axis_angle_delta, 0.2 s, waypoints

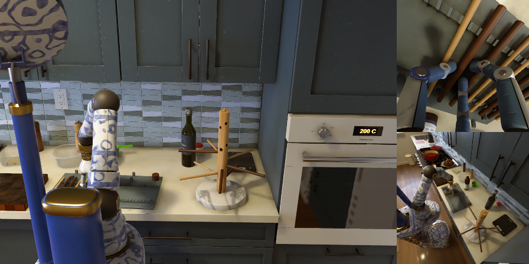R 444 177 31, 1 -1 -100, -1 100 -1, 26, tips 0 -21 147, 18 10 147, -18 10 146. Base. Camera -969 -372 906, 92 5 -38, 6 -100 1

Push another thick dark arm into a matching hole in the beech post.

position: 0.1 0.1 -0.3; rotation: 0.03 -1.00 0.05 0.3; gripper: 1.5; thumb: 0.0 0.7 0.0; index: -0.4 -0.3 0.0; middle: 0.4 -0.2 0.0
base: 0.0 0.0 0.0
